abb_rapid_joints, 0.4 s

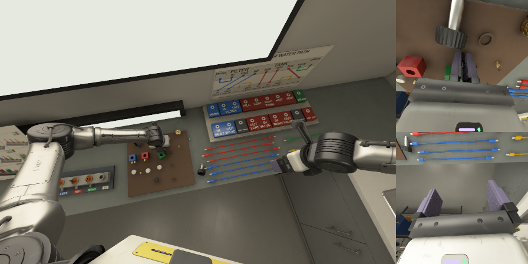R joints -46 138 19 135 84 -38 46, 370 -269 331, 7 5 -100, 52 -85 -1, 94. L joints 51 46 -99 98 54 -60 84, 395 249 37, 0 0 -100, 34 -94 0, 8. Torso joints 614. Base. Head 12 69. Camera 215 12 837, 36 8 -93, 21 -98 0
T_ROB_R: MoveAbsJ [-46.5,138.2,18.5,135.0,83.8,-37.8,45.6], vmax, fine, tool0;
T_ROB_R: g_MoveTo 94.0;
T_ROB_L: MoveAbsJ [51.1,46.2,-99.4,98.2,53.8,-59.6,84.2], vmax, fine, tool0;
T_ROB_L: g_MoveTo 7.7;
Set_torso [613.9];
Set_base [0.0,0.0,0.0];
Set_head [12.1,68.7];

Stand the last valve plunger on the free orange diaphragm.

T_ROB_R: MoveAbsJ [-46.4,138.2,18.6,135.0,84.0,-37.8,45.5], vmax, fine, tool0;
T_ROB_L: MoveAbsJ [53.4,48.9,-99.9,102.9,54.6,-61.5,85.2], vmax, fine, tool0;
T_ROB_L: g_MoveTo 5.4;
Set_torso [613.0];
